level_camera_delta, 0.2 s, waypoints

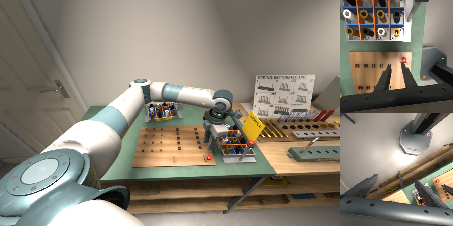R 453 272 59, 0 100 0, -80 0 60, 128. L 190 513 382, -1 100 0, 18 0 -98, 34. Base. Head 37 39. Camera 601, 0 63 78, 100 0 0

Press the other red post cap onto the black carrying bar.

R500500500500500500500 L510523470500500500500 B500500500
